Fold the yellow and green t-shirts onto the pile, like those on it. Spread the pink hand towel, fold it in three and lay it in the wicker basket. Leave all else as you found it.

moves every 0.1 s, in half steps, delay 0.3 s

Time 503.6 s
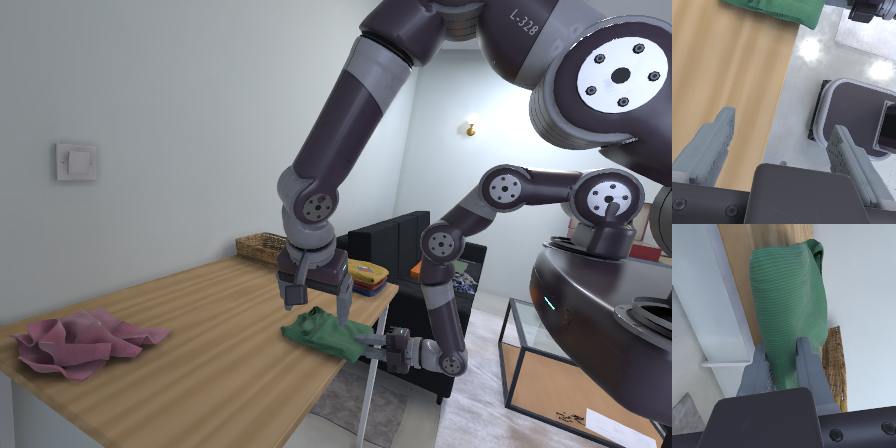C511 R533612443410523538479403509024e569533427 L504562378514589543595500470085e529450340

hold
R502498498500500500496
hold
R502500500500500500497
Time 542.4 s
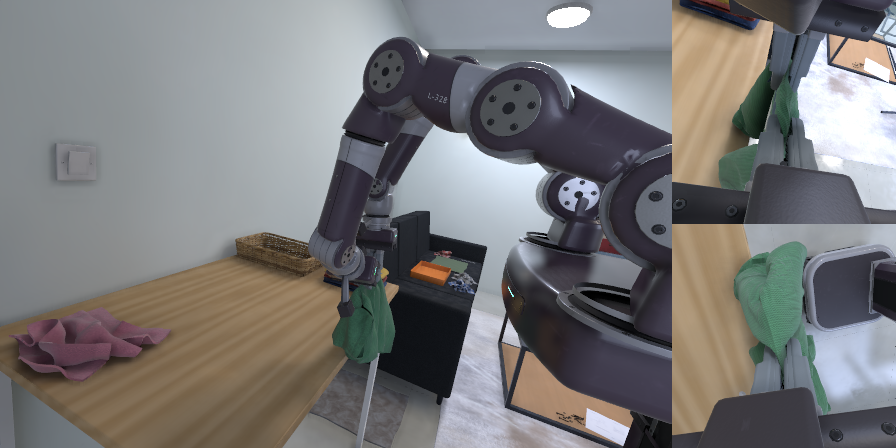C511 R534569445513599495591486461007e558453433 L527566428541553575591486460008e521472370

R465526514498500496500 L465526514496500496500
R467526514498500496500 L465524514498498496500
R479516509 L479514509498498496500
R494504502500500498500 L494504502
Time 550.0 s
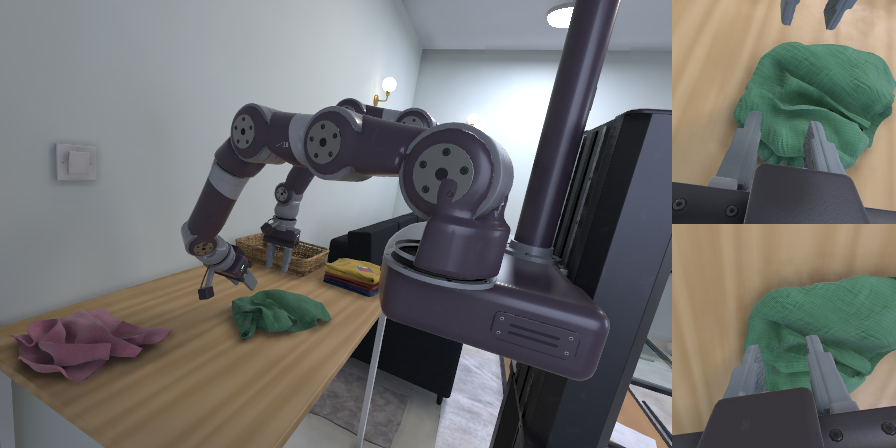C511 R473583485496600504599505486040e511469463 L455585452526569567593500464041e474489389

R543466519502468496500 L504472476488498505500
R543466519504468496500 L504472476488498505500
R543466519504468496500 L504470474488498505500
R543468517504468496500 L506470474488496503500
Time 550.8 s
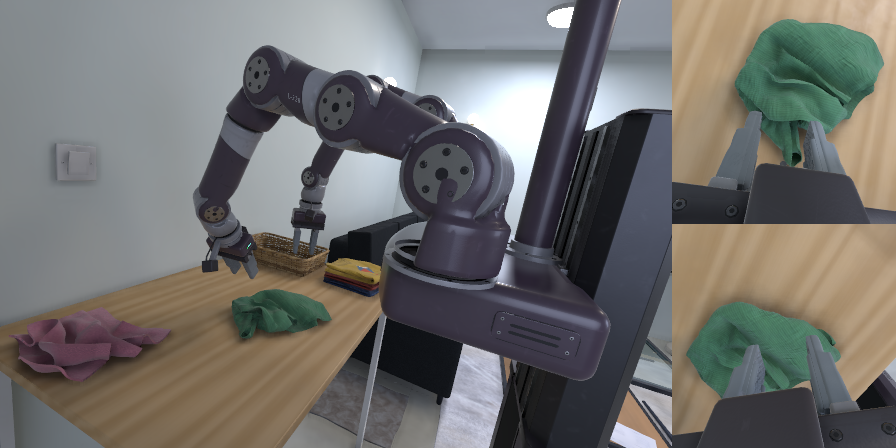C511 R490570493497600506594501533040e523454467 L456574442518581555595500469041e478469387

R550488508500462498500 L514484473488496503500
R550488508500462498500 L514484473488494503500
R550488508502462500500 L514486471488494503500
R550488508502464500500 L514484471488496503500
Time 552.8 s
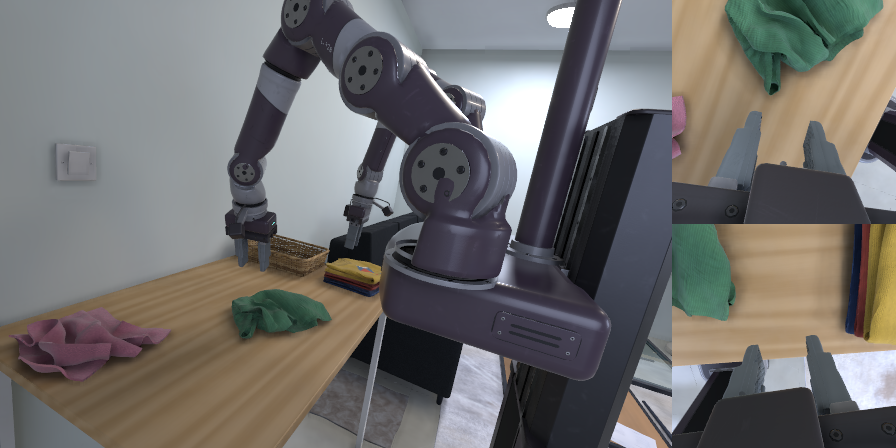C511 R524563500491600502531501595040e546442473 L465563424506595531598500481041e490448384

hold
hold
R499510486500500498496 L499504510508492505497
R496524476500502496500 L496512522515482509500
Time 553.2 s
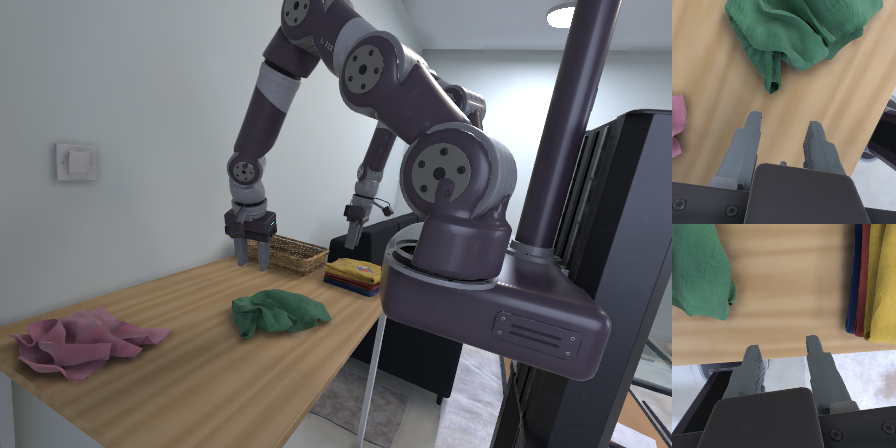C511 R524563500491600502531500595040e546442473 L465562424506595531598500481041e490448383

R492530469 L496516524519478513500
R492530469498502498500 L494514522521478514500
R492530469498502498500 L495512520521478514500e503518508
R494530470498502496500 L492514522519478515500e503522516
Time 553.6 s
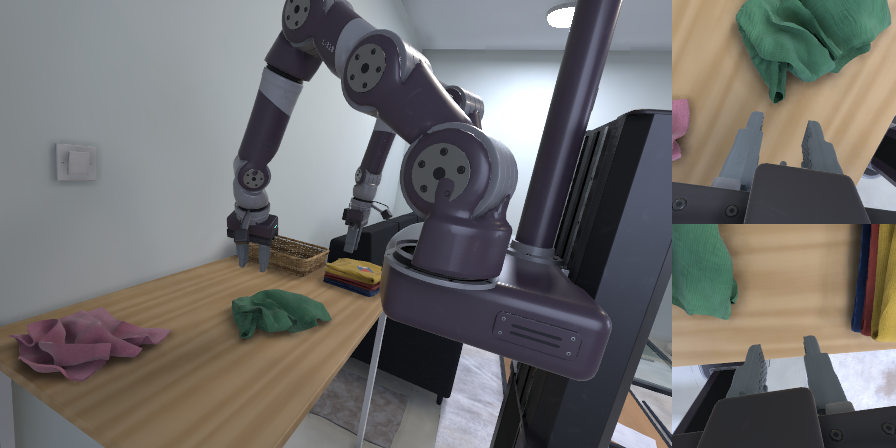C511 R524566497493600502531500595036e544444473 L464564427499593537599505489038e490448384

R492530469 L488522523509474515500
R492530469498500498500 L484530527501470512500
R494530471498500498500 L488532529497468510500
R494528471500502496500 L490532529495468508500
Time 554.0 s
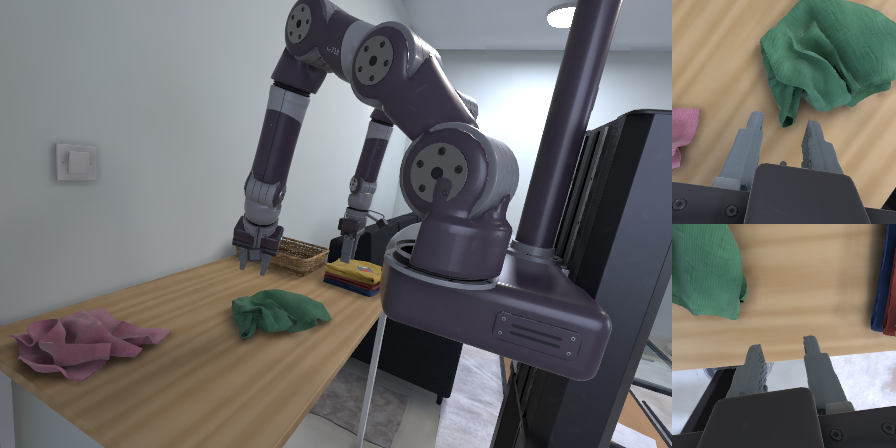C511 R522574490496600501533500595036e537450474 L462569432481586547598517508038e492453388

R492528469500502496500 L495534520492474499500
R490530469 L495538512489480489500
R492532469498502498500 L495538508487484483500
R492534469 L495536508487486481500
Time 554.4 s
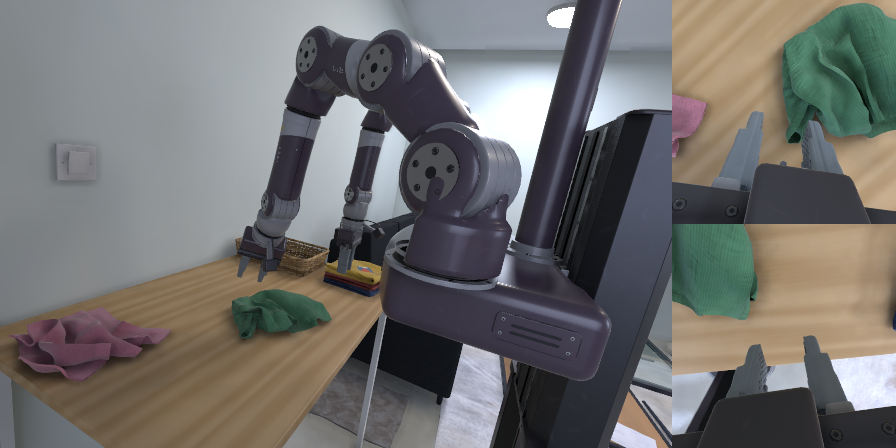C511 R520580484498600501533500594036e531455473 L460576438469587538594521528038e495461396

R490536471500504500500 L497536508487486481500
R490542469500504500500 L495538508487484481500
R490544469500504500500 L495548508483482481500
R490542471500504500500 L495558508481480481500
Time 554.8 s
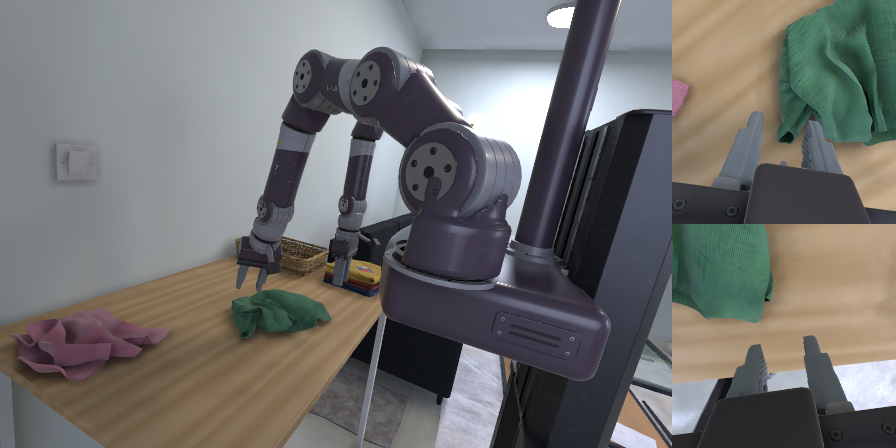C511 R518588478500600500535500594036e525462472 L459584440478594527592512536038e493468400

R488542471500504502500 L497562508481480479500
R490540473500504502500 L497558508483480481500
R493524481 L498536504489488487500
hold
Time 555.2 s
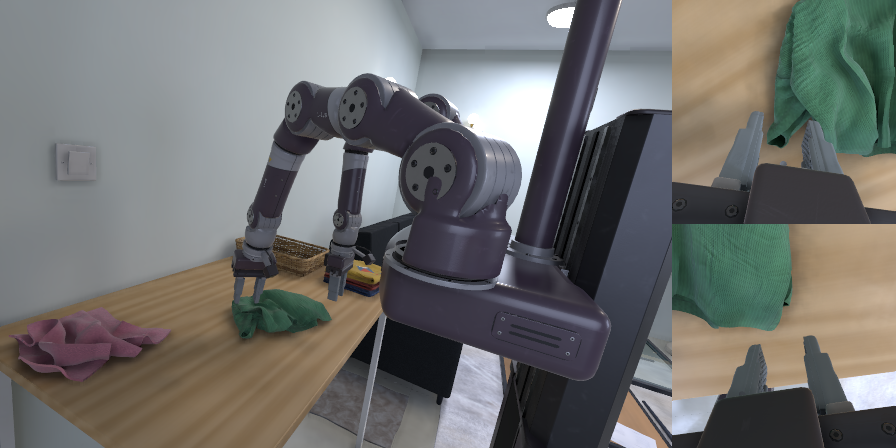C511 R516598472500600500538500593036e522471467 L458596442490599512588503548038e490482404

hold
L502498496
hold
hold
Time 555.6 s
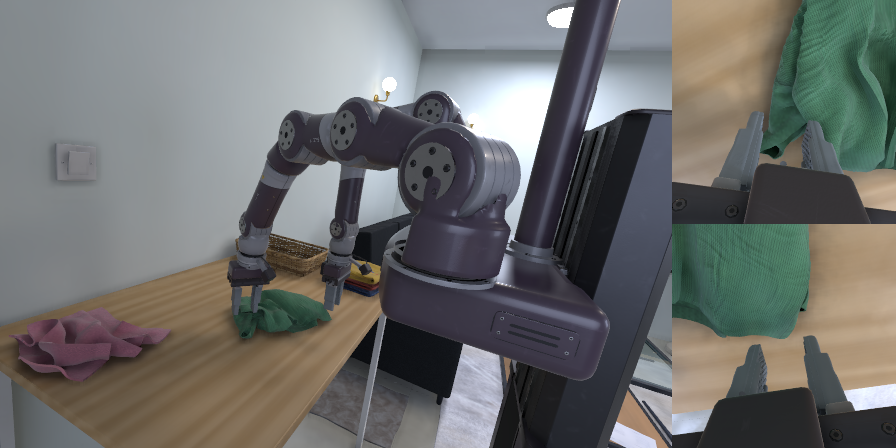C511 R515601470500600500539500592036e523475464 L458601443495600506585501553038e489490405

hold
hold
R500498498
R498498498
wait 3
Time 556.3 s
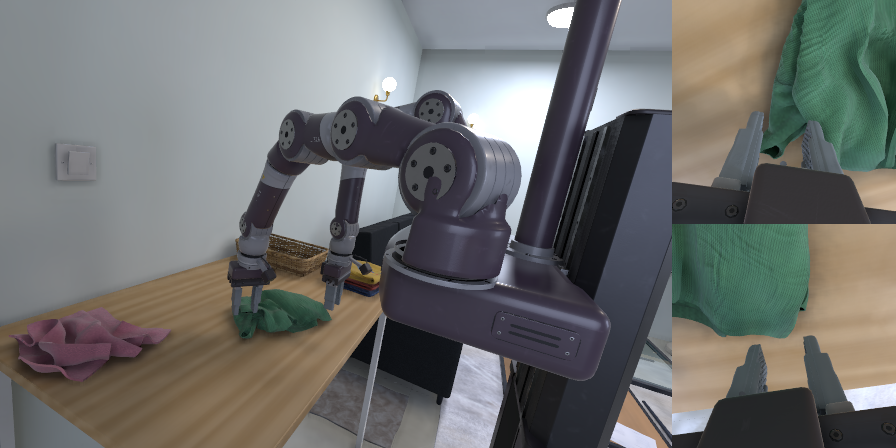C511 R515601470500600500539500592036e523475464 L458601443495600507585501552038e489489405

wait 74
R498520498 L496518496498498500500
R496540498 L492540495
R496546496 L492546495498500498500
R498536498 L496536498
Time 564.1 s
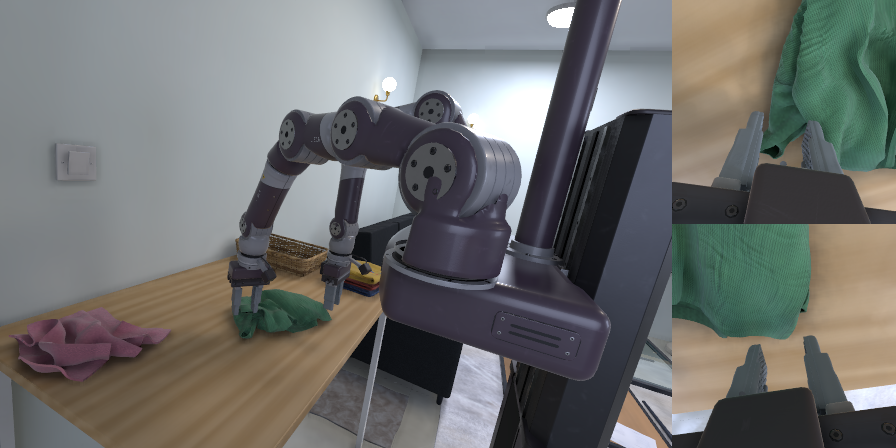C511 R514602471500600500539500592036e523476464 L457601443495600507585501553038e489491405

R502524498 L500526498
R502516498 L504518496
R502510498 L502510496
R500506498 L500506498
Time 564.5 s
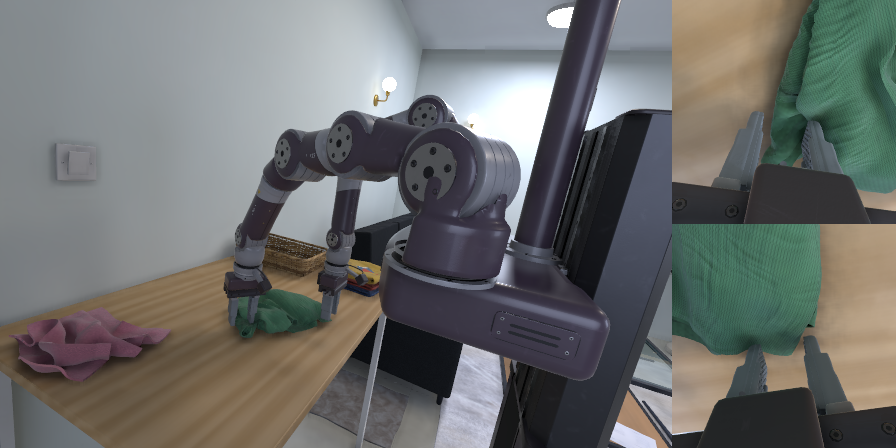C511 R513611470500600500539500592036e522484464 L456610442496600505585501553038e488500405

hold
hold
hold
hold
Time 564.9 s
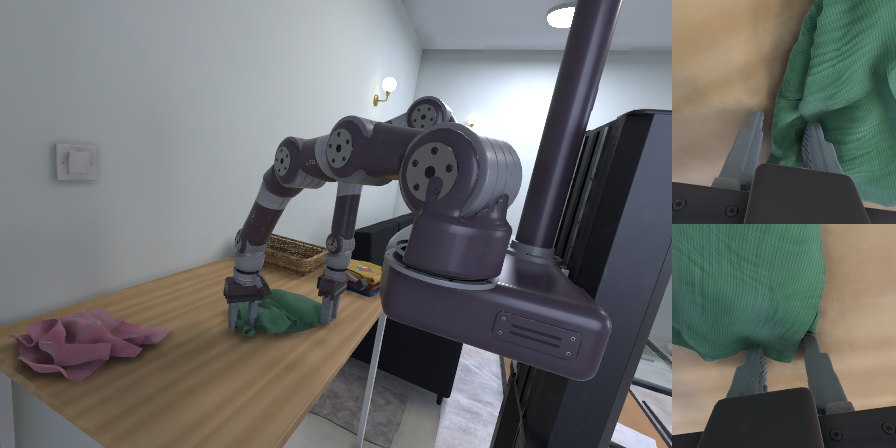C511 R514613470500600500539500592036e522486464 L456612443496600506585500553038e488502405

R502502498500500500495 L502504496500500502495
hold
L500502496498500500495
R502502498500500500495 L500504496498500500500
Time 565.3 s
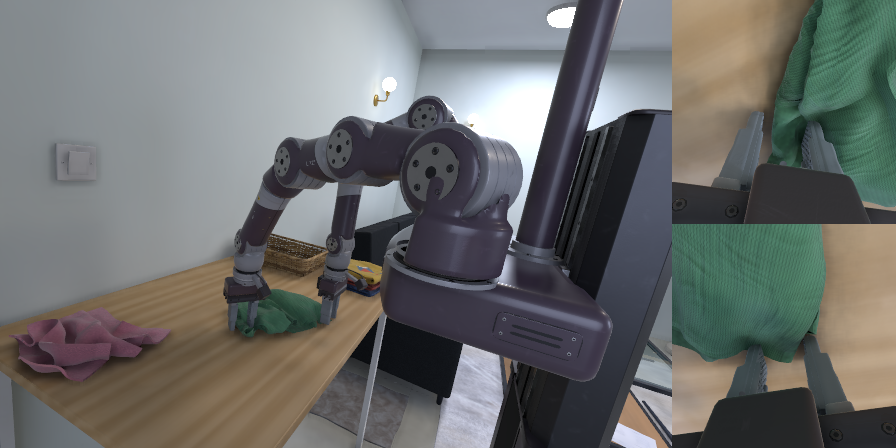C511 R514613470500600500539500592036e523486464 L456612443496600506585500553033e488502405

L500504496498500502495
R502502496500502498495
L502504496500500500495
R502502498502500500495
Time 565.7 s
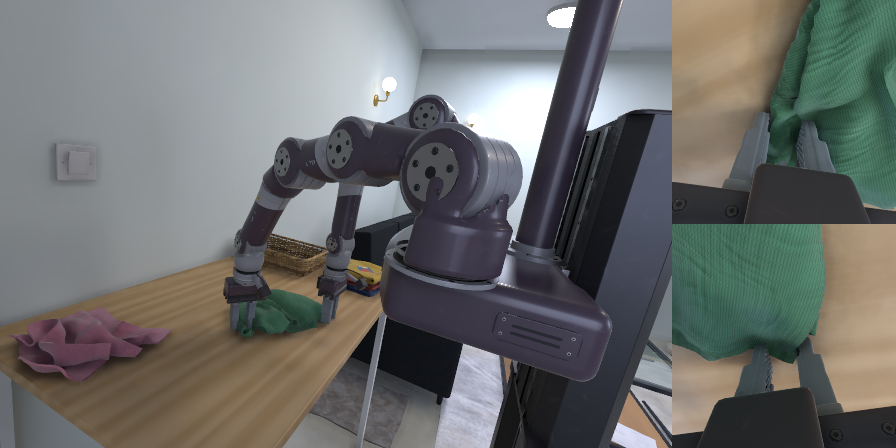C511 R514613470499600499539501592026e524486464 L456612443496600506585501553023e488502405

L500502496500500500495
R502502498500500500495
L500504496498500502496
R502502498500500500497
